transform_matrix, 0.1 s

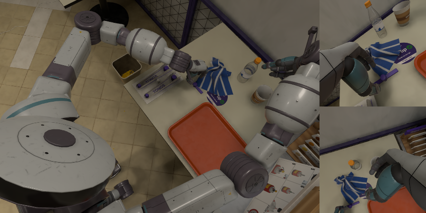R 958 -40 1110, -28 56 -78, 68 -46 -57, 46, tips 21 25 153, 34 91 155, 9 91 154. L 773 182 855, 0 -3 -100, -100 1 0, 54, tips 22 -21 153, 33 -95 154, 9 -96 154. Base. Camera 287 -149 1884, 21 26 -94, 84 -54 3
right matrix: 0.678 0.681 -0.277 0.958 0.689 -0.457 0.563 -0.040 0.257 -0.572 -0.779 1.110; gripper: 0.046; thumb: 0.021 0.025 0.153; index: 0.034 0.091 0.155; middle: 0.009 0.091 0.154
left matrix: -0.012 -1.000 -0.002 0.773 -1.000 0.012 -0.025 0.182 0.025 0.002 -1.000 0.855; gripper: 0.054; thumb: 0.022 -0.021 0.153; index: 0.033 -0.095 0.154; middle: 0.009 -0.096 0.154
base: 0.000 0.000 0.000

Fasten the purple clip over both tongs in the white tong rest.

right matrix: 0.678 0.681 -0.277 0.958 0.689 -0.456 0.563 -0.040 0.257 -0.573 -0.778 1.109; index: 0.034 0.092 0.155; middle: 0.009 0.092 0.154
left matrix: 0.102 -0.995 -0.002 0.788 -0.995 -0.102 -0.006 0.175 0.006 0.003 -1.000 0.854; index: 0.033 -0.096 0.154
